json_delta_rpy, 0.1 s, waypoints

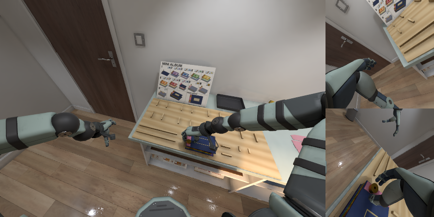R 423 -168 71, -1 0 -100, 46 89 0, 34, tips 12 16 104, 20 62 105, 5 63 105, -8 34 55. L 457 246 117, -1 1 -100, -100 -1 1, 81, tips 13 25 94, 18 -104 95, 4 -105 96, -11 -105 93. Base. Camera 135 -5 616, 71 -4 -71, -6 -100 0

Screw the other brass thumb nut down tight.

{"right": {"position": {"x": -0.8, "y": 0.6, "z": -1.2}, "rotation": {"roll": 0.3, "pitch": -0.3, "yaw": 38.3}, "thumb": {"thumb_x": -0.8, "thumb_y": -0.4, "thumb_z": 0.0}, "index": {"index_x": 0.0, "index_y": -0.4, "index_z": 0.1}, "middle": {"middle_x": 0.0, "middle_y": 0.2, "middle_z": 0.1}, "ring": {"ring_x": 0.0, "ring_y": 0.4, "ring_z": -0.1}}, "left": {"position": {"x": 0.1, "y": 0.9, "z": -0.5}, "thumb": {"thumb_x": -0.1, "thumb_y": 0.6, "thumb_z": -0.1}, "index": {"index_x": -0.1, "index_y": 0.7, "index_z": -0.3}, "middle": {"middle_x": 0.0, "middle_y": 0.0, "middle_z": -0.1}, "ring": {"ring_x": 0.1, "ring_y": 0.8, "ring_z": 0.7}}}
